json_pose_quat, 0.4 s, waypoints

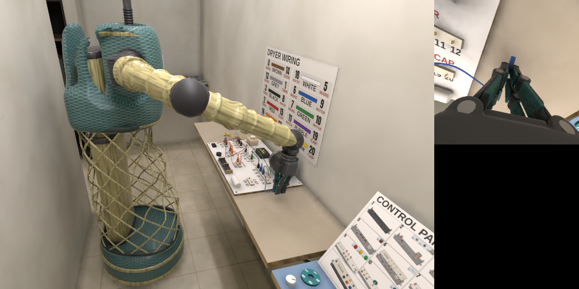R 749 -469 906, -10 -5 -99, 43 -90 0, 7. Base. Camera 442 -1426 1589, 3 89 -45, 100 -2 3
{"arm": {"position": [0.749, -0.469, 0.906], "rotation": [0.012, 0.974, 0.218, -0.056], "gripper": 0.007}, "base": [0.000, 0.000, 0.000]}

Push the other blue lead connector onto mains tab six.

{"arm": {"position": [0.746, -0.460, 0.927], "rotation": [0.042, 0.845, 0.529, -0.066], "gripper": 0.006}}
